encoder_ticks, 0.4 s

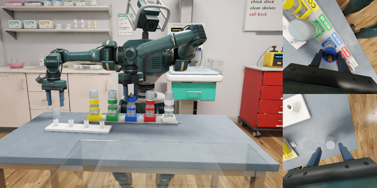R joints 102 97 -106 119 -93 88 -150, 319 -444 73, 0 0 -100, -13 -99 0, 56. L joints 111 4 -106 100 -71 74 130, 360 -55 118, -1 1 -100, -64 77 1, 44. Torso joints 348. Base. Camera 1306 36 354, -97 -4 -22, -5 100 1
3213,3151,845,3402,988,3044,337,56,3306,2095,843,3183,1241,2886,3525,44,348,0,0,2048

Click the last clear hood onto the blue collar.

3178,3149,813,3395,960,2983,336,56,3317,2088,816,3184,1253,2857,3650,34,348,0,0,2048
